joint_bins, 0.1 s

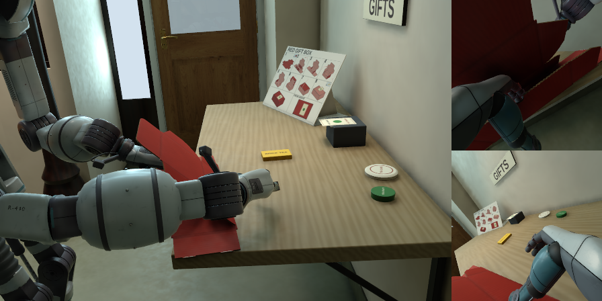R joints 34 27 -25 75 94 -58 -6, 689 -103 57, -30 78 -54, 93 36 0, 96, tips 27 -7 151, 30 109 155, 6 110 154. L joints 5 14 -41 116 -34 -65 51, 498 -5 4, 32 2 -95, -95 -3 -32, 98, tips 21 2 153, 30 -118 154, 6 -114 155. Torso joints 552. Base. Camera 699 -1012 517, -4 93 -36, 100 2 -7

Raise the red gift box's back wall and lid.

132 126 129 119 130 125 122 204 127 129 128 128 128 128 128 128 128 128 128 128 128 128 128 128 206 128 128 128 128 128 128 128 127 128 128 128 128 128
